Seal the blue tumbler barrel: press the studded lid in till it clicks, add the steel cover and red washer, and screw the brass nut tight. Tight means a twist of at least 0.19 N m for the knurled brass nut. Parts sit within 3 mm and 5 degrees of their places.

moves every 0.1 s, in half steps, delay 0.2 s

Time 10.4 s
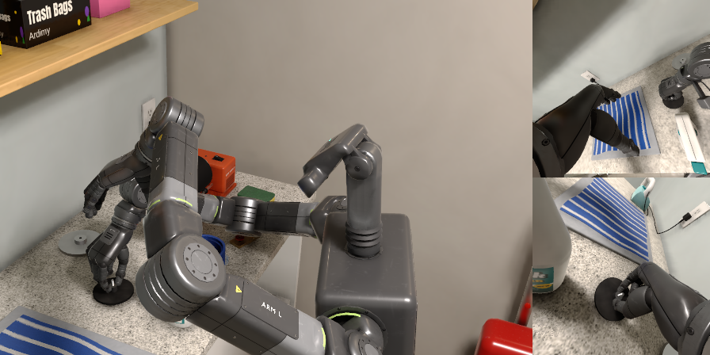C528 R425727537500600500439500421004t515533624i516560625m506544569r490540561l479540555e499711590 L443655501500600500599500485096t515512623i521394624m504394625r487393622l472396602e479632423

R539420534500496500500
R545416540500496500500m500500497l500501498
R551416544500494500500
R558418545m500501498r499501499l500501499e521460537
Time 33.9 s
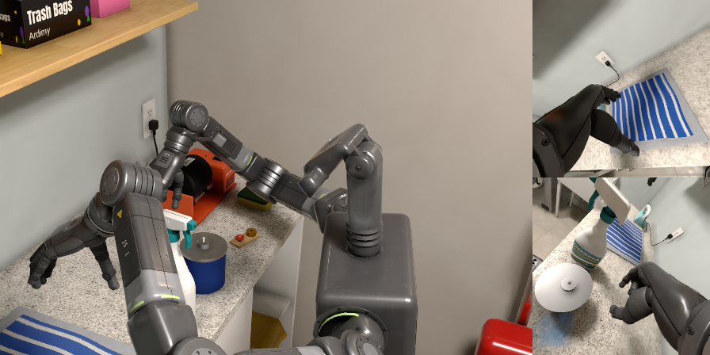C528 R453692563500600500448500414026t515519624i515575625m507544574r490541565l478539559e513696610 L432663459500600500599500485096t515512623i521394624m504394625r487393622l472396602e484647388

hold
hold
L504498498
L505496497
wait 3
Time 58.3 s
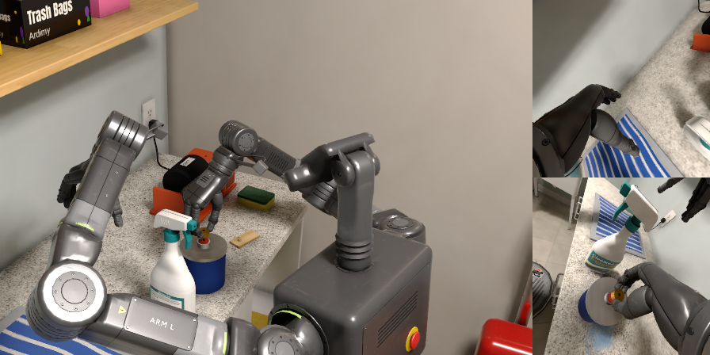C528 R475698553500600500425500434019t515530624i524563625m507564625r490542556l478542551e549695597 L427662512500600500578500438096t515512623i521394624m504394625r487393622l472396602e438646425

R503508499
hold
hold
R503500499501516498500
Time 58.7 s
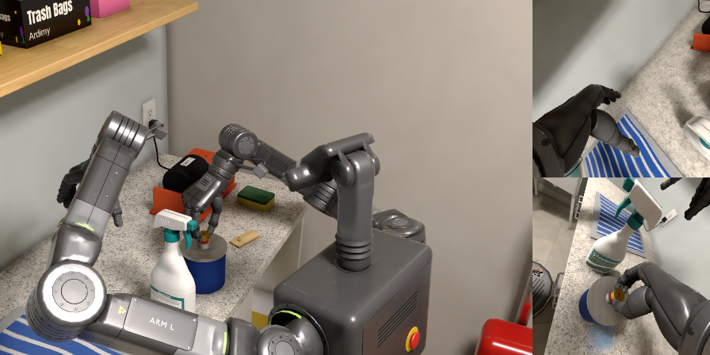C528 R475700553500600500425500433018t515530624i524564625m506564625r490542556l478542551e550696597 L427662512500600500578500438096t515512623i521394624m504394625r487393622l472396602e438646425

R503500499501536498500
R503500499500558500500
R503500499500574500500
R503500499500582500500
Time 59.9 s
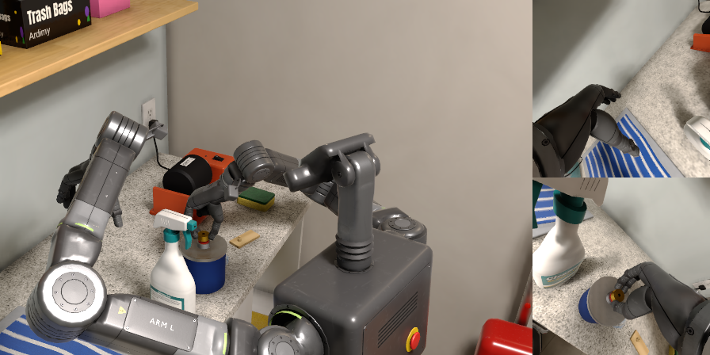C528 R475700553500600500402500520021t515529625i524564625m506564625r490542556l478542551e548690597 L427663512500600500578500438096t515512623i521394624m504394625r487393622l472396602e438646425

R503496499497382501500t500497499i500504500m500504500
R503496499497382501500
R501498498499384502500i500502500
R501498498499384502500t500499500i500499500r500499504l500500503
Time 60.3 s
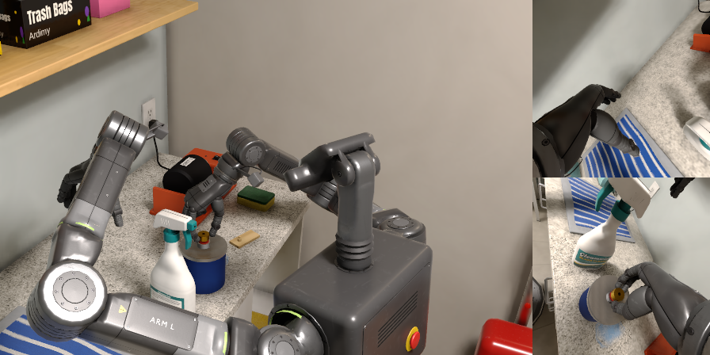C528 R475701553501600501414501449026t515527624i524568625m506568625r490542556l478542551e551694598 L428662512500600500578500438096t515512623i521394624m504394625r487393622l472396602e438646425

R501498498499384502500t500502500i499498500m500498500r500498510l501497509e435466471
R501498498500384500500t500504500i499496500m500495500e443430474
R503496499502394501500i499496500e450422474
R503494499499446502500i500496500m500495500
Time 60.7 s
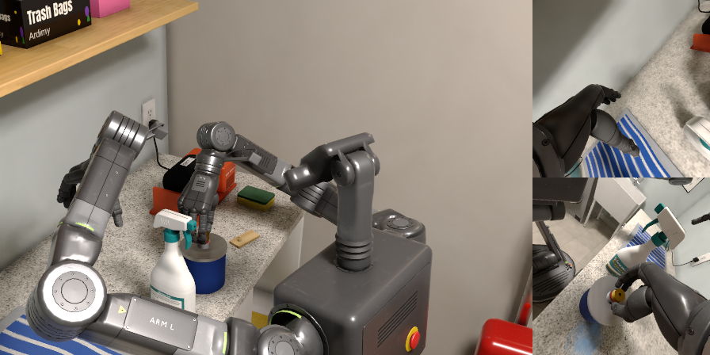C528 R475701553500600500479500402029t515525624i524568625m506569625r490541561l478541554e540693592 L427663512500600500578500438096t515512623i521394624m504394625r487393622l472396602e438646425

R503498499499508502500t500500501i500496500m500499500
R503500502500564500500t500498500i500496500m500501500e548502532
R503500502502598501500t500503499i500499499m500498499
R503498502502616501500t501511497i499496498m500494498r500500498l500500498
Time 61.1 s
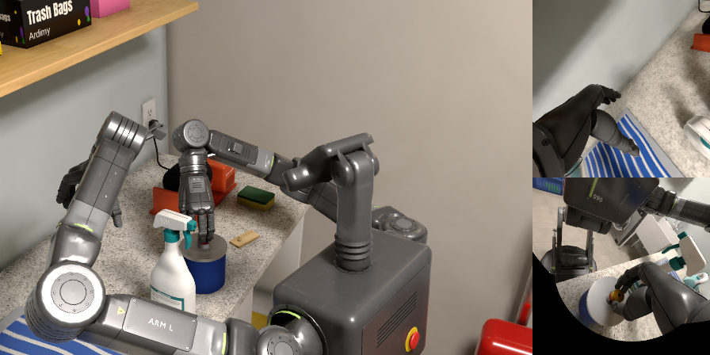C528 R475700552500600500519500402022t515527624i524564625m506564625r490540566l479539560e535684590 L427663512500600500578500438096t515512623i521394624m504394625r487393622l472396602e438646425

R502498501499618502500t501518495i498492497m499490496r500500497l501500497
R502498501499616502500t502517495i498491498m499489496
R502498501499612502500r500500497l501501497e563472520
R500498500501610503500i499491497r500500497
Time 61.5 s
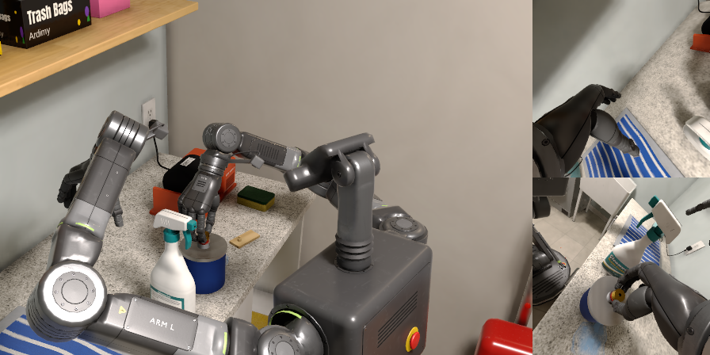C528 R475701553501600501448501415019t515530623i524564625m506565625r490540565l479539558e551684598 L428662512500600500578500438096t515512623i521394624m504394625r487393622l472396602e438646425

R500498500501612503500t501516495r500500497l500500498
R503498499500610500500r500500497l500500498
R503498499500610500500t501515496i498492498m500492497
R500496500499568502500t500507498i499497499m500496498r500500499
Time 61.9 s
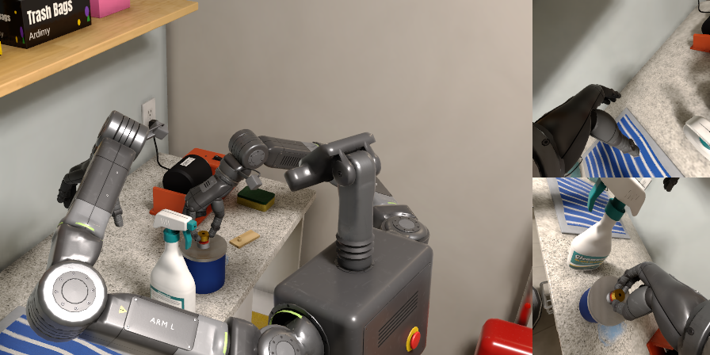C528 R475701553500600501403501476018t516530624i524563625m506563625r490540561l479540555e560677601 L428662512500600500578500438096t515512623i521394624m504394625r487393622l472396602e438646425

R501496498501510503500t501500500i500501500m500500499r500500502l500500501
R503498499500452500500t501499500m500501500r500500502
R504498501500414500500t500499500i500502500m500502500
R503498499498394499500t500498500i500502500m500502500
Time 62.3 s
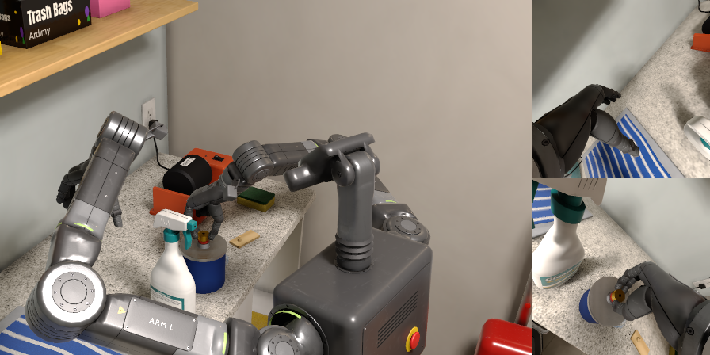C528 R475701553500600500403500522020t515529624i524563625m506564625r490540560l479540554e556672600 L427663512500600500578500438096t515512623i521394624m504394625r487393622l472396602e438646425

R503498499500390500500t499498500i500502500m500502500
R501498498499388502500m500502500
R501498498499386502500m500501500
R500498500499384502500i500501500m500502500r500500501l501500502e433514477
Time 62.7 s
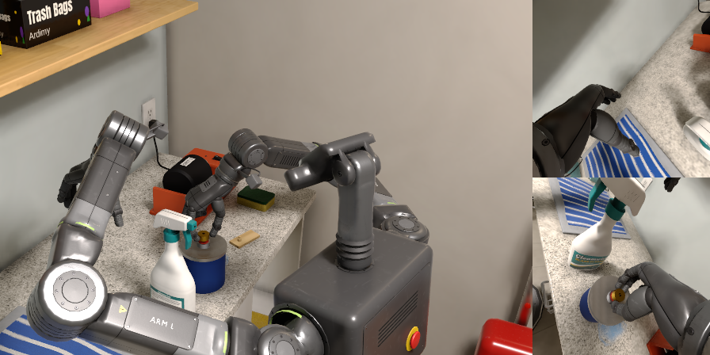C528 R475701553501600500410501457025t516527624i524566625m506567625r490540561l479540555e559679601 L428662512500600500578500438096t515512623i521394624m504394625r487393622l472396602e438646425

R501498498500382500500t500499500i500501500r500500502l500500502
R501498498500384500500i500502500r500500503
R502496497500382500500t500498500l500500502e417474452
R503498499502408501500r500500502e439456462
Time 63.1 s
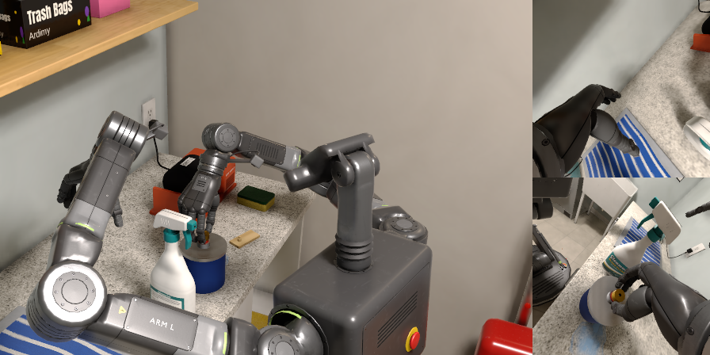C528 R475701553500600500469500405028t515526624i524568625m506569625r491540562l479540556e547683597 L427663512500600500578500438096t515512623i521394624m504394625r487393622l472396602e438647425

R503496499502454501500m501500500r500500502l500500502
R504498501500486500500
R503498502
hold
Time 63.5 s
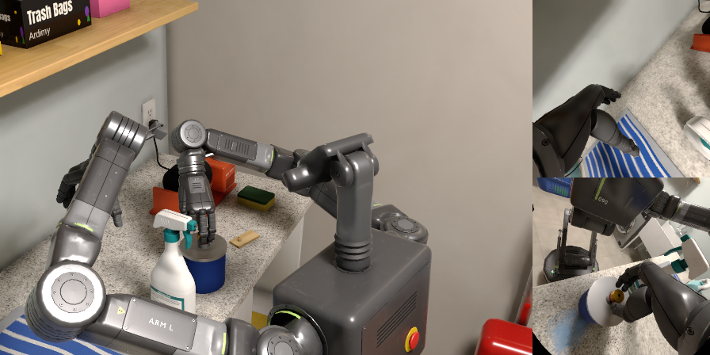C528 R475701553500600500529500404030t515524624i524569625m506569625r491540565l479540558e534678590 L427662512500600500578500438096t515512623i521394624m504394625r487393622l472396602e438646425

hold
hold
Rt500504500i500496500m500495500
R502498501502504501500e508486503
R501498503502518501500i500496500m500495500e521480512
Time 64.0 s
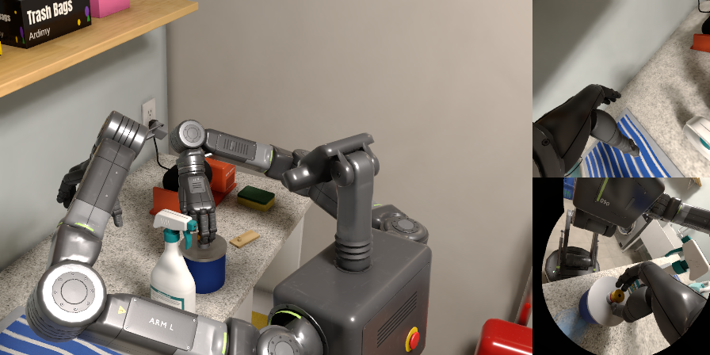C528 R475701553500600500531500405030t515524624i524569625m507569625r491540566l478540559e534678589 L427662512500600500578500438096t515512623i521394624m504394625r487393622l472396602e438646425

R503498502500536500500t500503500i500496500m500495500
R504500501500568500500i500496500m499500500
R502498501500598500500i499500500m499498499
R503498502499612502500t501509498i499497499m499495498r500500498l501500499
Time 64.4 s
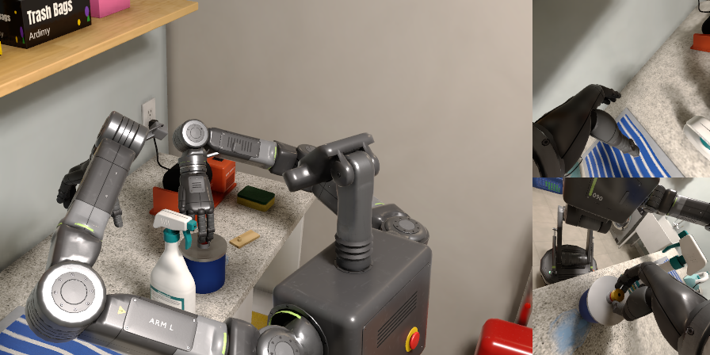C528 R475701553500600500518500402022t515527624i524565625m507564625r491540566l478540559e537676592 L427663512500600500578500438096t515512623i521394624m504394625r487393622l472396602e438647425

R503498502499614502500t502517495i498493497m500491496r500500497l501500497
R503498499501612503500t502518494i498491497m500491496e580472524
R501498498501608503500t502517495i498490497m500490496r500500497l500500498
R501496498499606502500r499500497l500500498
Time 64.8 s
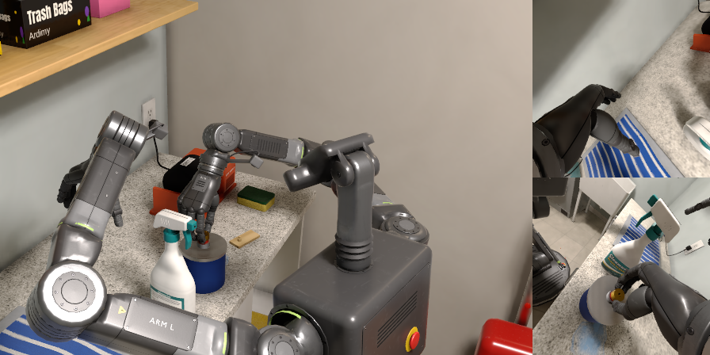C528 R475701553501600501448501415019t515530624i524565625m506564625r491540564l479540558e554676599 L428662512500600500578500438096t515512623i521394624m504394625r487393622l472396602e438647425

R501496498499604502500l500500498
R501498498500602500500m500491497r500500497l500501498
R501496498500602500500e478448483
R500496500499584502500t502511497i499494499m500494498l500500499
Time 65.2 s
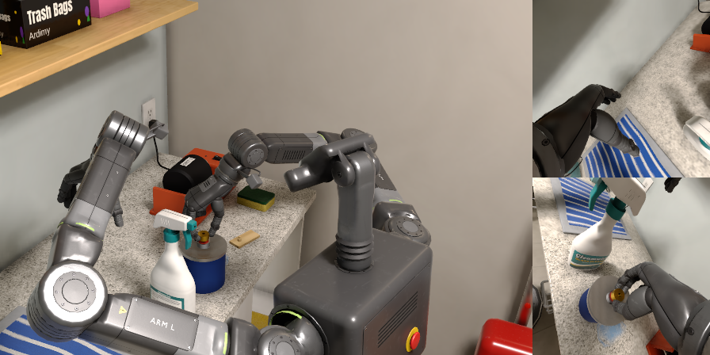C528 R475701553500600500404500473019t515530624i523564625m506563625r490540561l479540555e563667601 L428662512500600500578500438096t515512623i521394624m504394625r487393622l472396602e438647425

R500496500499532502500t500502500i500499500m500499500r500500501l500499501
R500498500500476500500t500499500i500501500m500501500
R502498501500432500500i500502500m500502500
R503498499500408500500t500499499i500503499m500503499e526536515
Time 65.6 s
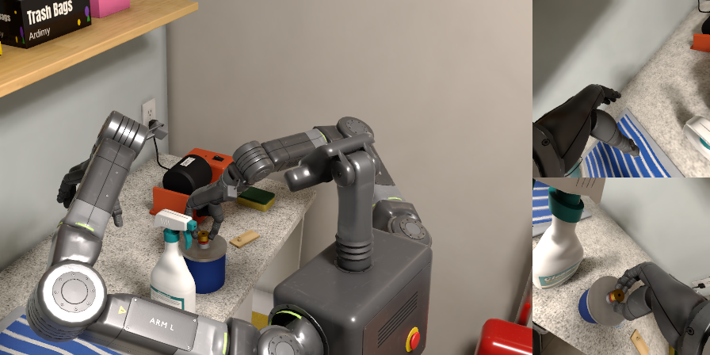C528 R475701553500600500403500525020t514528624i523564625m506563625r490540559l478540554e560660598 L427662512500600500578500438096t515512623i521394624m504394625r487393622l472396602e438646425

R503498499500400500500t500499500i500503500m500503500
R501498498500400500500t500498500i500503500m500503500e479562506
R501498498500396500500i500502500m500503500r500500502l500500501
R500500500500388500500i500501500l500500502
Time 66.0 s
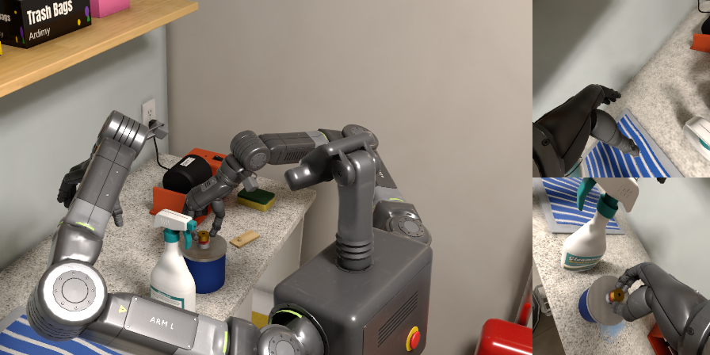C528 R475701553501600501405501468025t515527624i524567625m506566625r490540560l478540555e563667601 L428662512500600500578500438096t515512623i521394624m504394625r487393622l472396602e438646425

R500496500499384502500t500499500r500500502
R504500498499382502500t500501500r500500504l501500504e416512468
R504498498500384500500t500504500i500497500m500496500
R501498498500386500500e409488449
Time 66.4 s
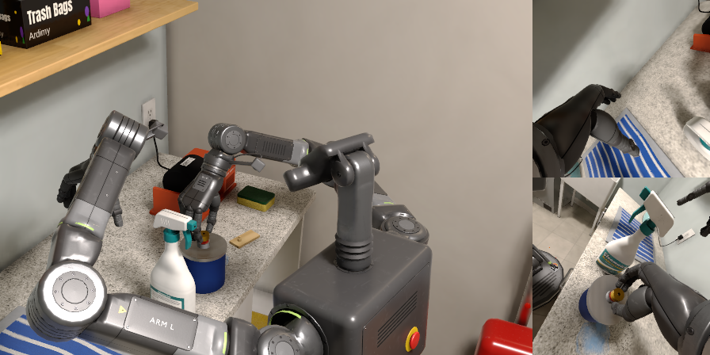C528 R475701553500600500454500411029t515525624i524569625m506569625r490540562l478539556e552677599 L427662512500600500578500438096t515512623i521394624m504394625r487393622l472396602e438647425

R501498498500428500500t500504500i500496500
R503498499502488501500t500499500i500497500m500496500
R504498501503550499500i500496500m500496500
R503498502503590499500i500501500m500496500
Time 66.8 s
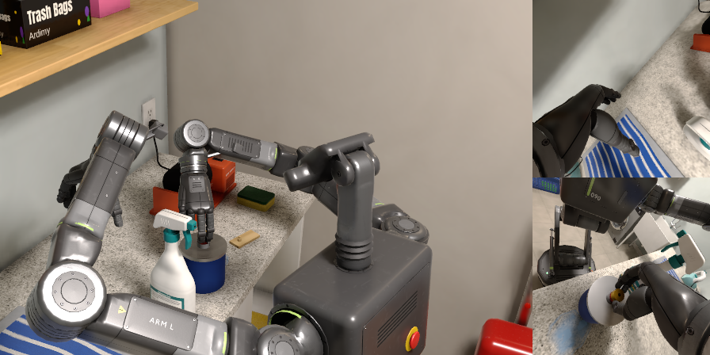C528 R475701553500600499524499403023t515528624i524566625m506565625r490540566l479539559e536676591 L427662512500600500578500438096t515512623i521394624m504394625r487393622l472396602e438646425

R503498502500610500500t501506499i500499500m500499500e591494544
R503500502500616500500t502514497i499495499m500495498r500501498l500500498
R503498502500616500500t502520494i499491497m499492496r500500497
R503498499501612503500m499490495l501500497
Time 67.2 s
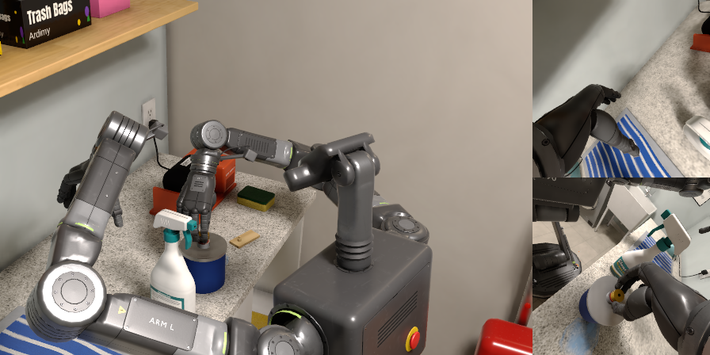C528 R475701553500600500473500404022t515527624i524565625m506564626r490540566l479539559e548677597 L428662512500600500578500438096t515512623i521394624m504394625r487393622l472396602e438646425

R501498498501608503500t502518495i498490497m499489496r500500497e552456508
R501498498501602503500r500500497l501500498
R501498498499602502500m500490496l500500498
R500498500500604500500t502518494r499500497l500500498
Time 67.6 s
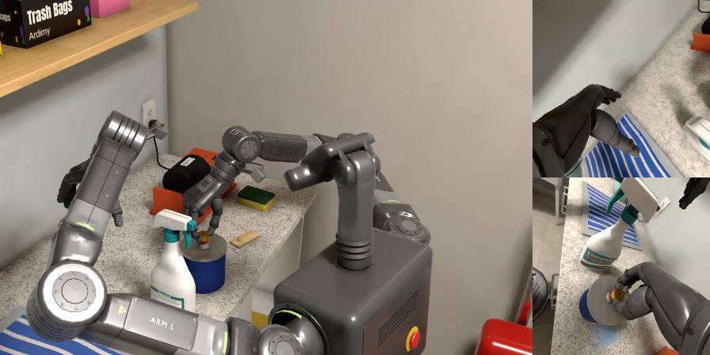C528 R475701553501600500413501451019t515530624i524564625m506563625r491540562l479540557e562670601 L428662512500600500578500438096t515512623i521394624m504394625r487393622l472396602e438646425

R500498500500594500500t501514496i499493498m500493497r500500498
R500498500501548503500t500505499i500498499m500498499r500500501l501500500e483474489
R500498500499492502500t500499500i500501500m500501500l500500501
R502498501498442499500i500502500m500502500
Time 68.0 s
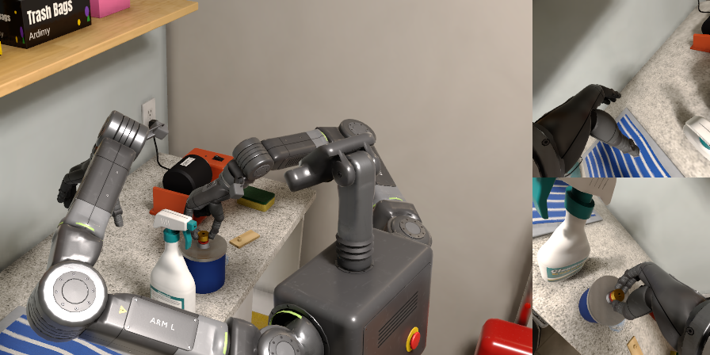C528 R475701553501600500402501519019t515530624i523564625m506563625r490540559l479540554e560661599 L428662512500600500578500438096t515512623i521394624m504394625r487393622l472396602e438646425

R502498501498414499500t500499500i500503500m500502500l500500501
R503498499500402500500t500499500i500503500m500503500
R501496498499398502500t500497500i500503500m500503500
R501498498499396502500i500502500
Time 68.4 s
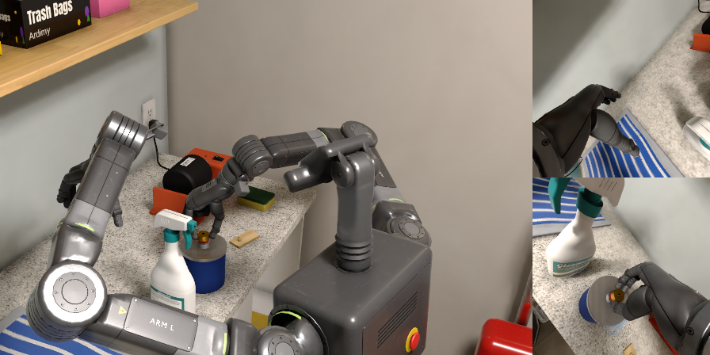C528 R475701553501600500400501491023t515527624i524566625m506565625r491540561l479540555e563664600 L427662512500600500578500438096t515512623i521394624m504394625r487393622l472396602e438647425

R501498498499394502500m500503500r500500502l500500502
R503498499500390500500r500500503
R503498499500386500500r500501503
R501498498499384502500r500500502l500500502e408510461
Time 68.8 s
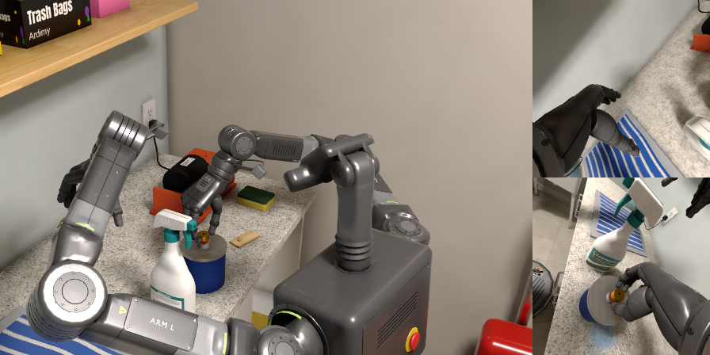C528 R475701553501600500432500427029t515525624i524569625m506568625r491540561l479540556e558674601 L428662512500600500578500438096t515512623i521394624m504394625r487393622l472396602e438647425

R501498498501384503500r499500502
R501498498502400501500
R501500498501442498500l500500501
R503498499r500500501
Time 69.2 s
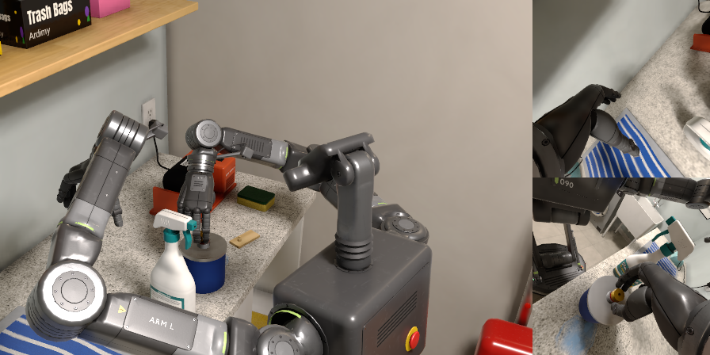C528 R475700553500600499505499400030t515524624i524569625m506570625r490540565l479539559e541677593 L427662512500600500578500438096t515512623i521394624m504394625r487393622l472396602e438646425

R504498501502498501500
hold
hold
R502498501
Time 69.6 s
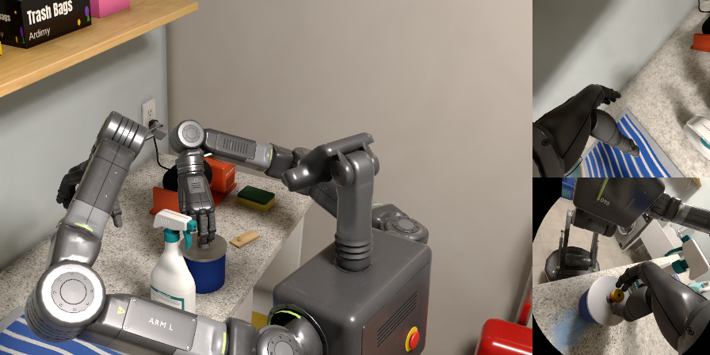C528 R475701553500600499531499405030t515524624i524569625m506570625r490540566l478539559e534677590 L427663512500600500578500438096t515512623i521394624m504394625r487393622l472396602e438646425

Rt500502500m500498500
Rt500505500i500496500m500495500
R504498501500502500500t500505500
R504498501500514500500t500505500m500495500
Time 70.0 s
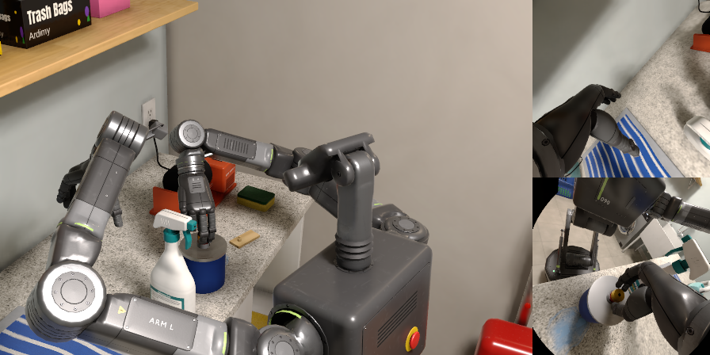C528 R475701553500600500531500405030t515525624i524569625m506569625r490540566l478539560e534677590 L427662512500600500578500438096t515512623i521394624m504394625r487393622l472396602e438646425

R504498501500532500500t500504500i500496500m500495500e527498518
R503500499500564500500t500499500m501500500
R503500499500594500500t501506499i500499500m500497499
R503498502500610500500t502514496i499497499m500494497r500500497l501500498e589496543
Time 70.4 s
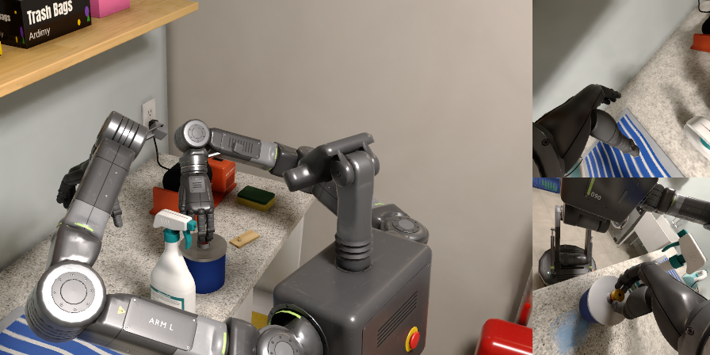C528 R475701553500600500515500401021t514528625i524565625m506564626r490540566l478539560e537677591 L427663512500600500578500438096t515512623i521394624m504394625r487393622l472396602e438646425

R503498502499614502500t503522493i498493498m499490496
R503498499501614503500i498491497r500500497l501500497e583472527
R503498499501610503500i498489497m499488496r500500497
R501496498499604502500r500500497l501500498
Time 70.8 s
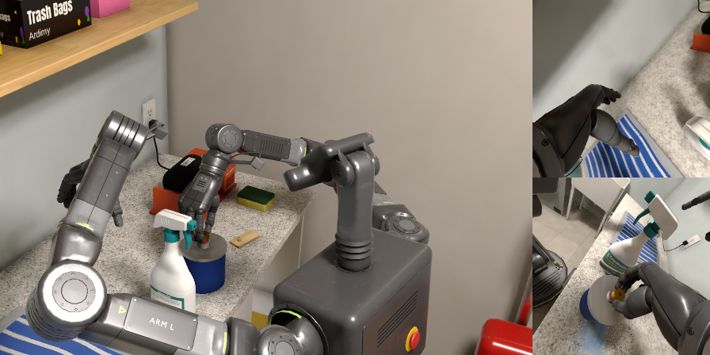C528 R475701553501600500451501413020t514531624i524565625m506565626r490540564l479540558e553676599 L427662512500600500578500438096t515512623i521394624m504394625r487393622l472396602e438646425

R501496498499602502500r500500497l500500498
R501498498500602500500r500500497l500500498e504446491
R500498500500604500500
R500496500500592500500t501514496i499493498m500493497l500500499
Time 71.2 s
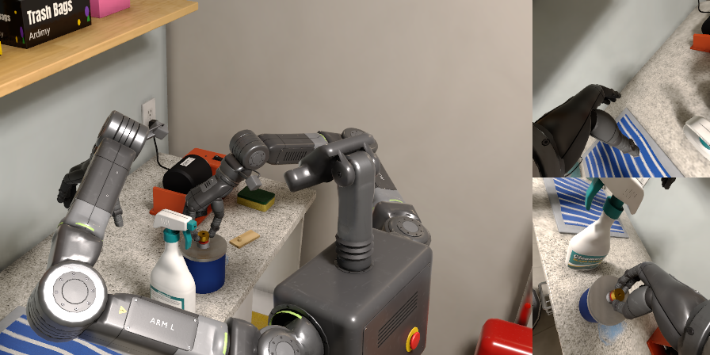C528 R475701553500600500402500478019t515531624i523565625m505563626r490540560l479540555e564668601 L428662512500600500578500438096t515512623i521394624m504394625r487393622l472396602e438647425

R500496500499544502500t500504499i500498499m500498499r500500501l500500501
R502496501499486502500t500499500i500501500m500501500
R502498501500438500500i500502500m500502500
R502498501500412500500t500499500i500503500m500503500
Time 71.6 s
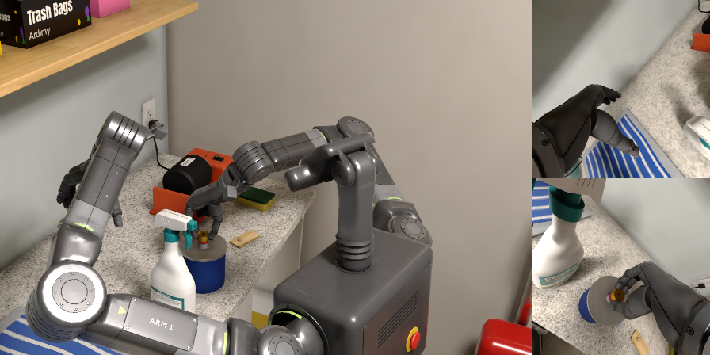C528 R475701553500600500403500523021t515529625i524565625m505563626r490540560l478540554e560660598 L427663512500600500578500438096t515512623i521394624m504394625r487393622l472396602e438646425

R503498499500402500500t499499500i500503500m500503500
R503498499500400500500t499496500i500504500m500505500r500500501l501500501
R501498498500398500500r500500503l500500502
R501498498500392500500i500501500m501502500r500501504l500500503
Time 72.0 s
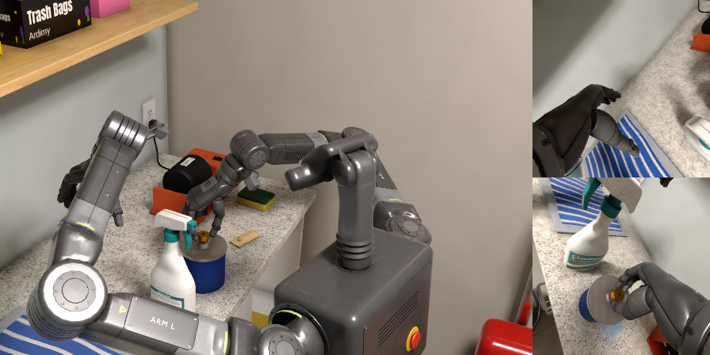C528 R475701553500600501407501464025t515527625i524568625m505567626r490540560l478540555e564667601 L428662512500600500578500438096t515512623i521394624m504394625r487393622l472396602e438646425

R501498498499390502500l500500502
R501498498499386502500i500499500r500500502l500500502
R501498498500384500500t500506500i500496500m500494500r500500502l501499502
R501498498500382500500i500495500e403498450
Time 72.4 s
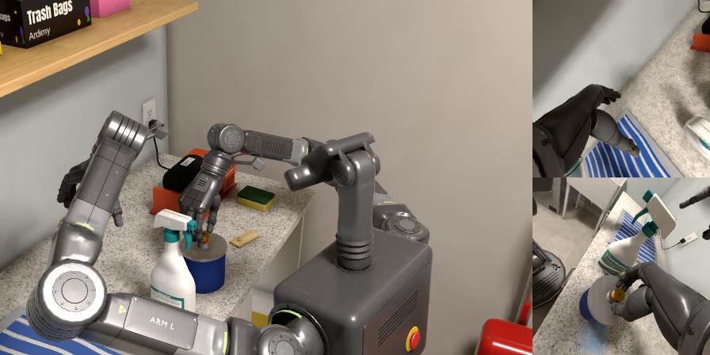C528 R475701553500600500457500410031t515524625i524570625m506570626r490540564l478540558e554676599 L427662512500600500578500438096t515512623i521394624m504394625r487393622l472396602e438646425

R501498498500410500500t500506500i500495500m500494500
R503498499502468501500t500502500i500495500m500499500
R504498501503532499500t500503499i500499500m500498499
R506500502503582499500t501512497i499496499m500495498r500500498l500501498e564500538
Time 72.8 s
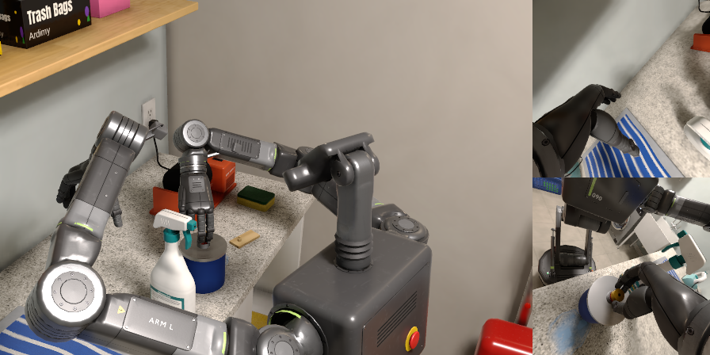C528 R475701553500600499525499403022t515528625i524566626m506564626r490540566l479539560e537677591 L427663512500600500578500438096t515512623i521394624m504394625r487393622l472396602e438646425

R505500503500606500500t503519494i499493497m500491496r500500497l500500497
R504498501499616502500t504521493i499491497m500490496l501500497
R503498499499616502500r500500497l501500497e588476530
R503498499500612500500t504518494m499489496r500500497
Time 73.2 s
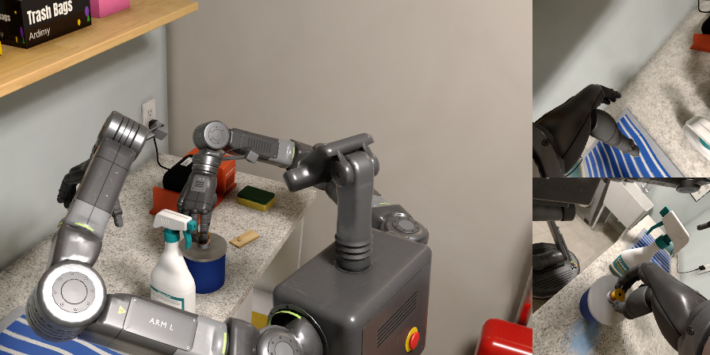C528 R475701553500600500469500405019t514531624i524565625m506564626r490540564l479539557e547677597 L428662512500600500578500438096t515512623i521394624m504394625r487393622l472396602e438647425

R501498498500606500500l500500498
R501498498501604503500r500500497l500500498
R501496498501602503500
R501496498502604501500m500491496r500501497l500501498e492444487
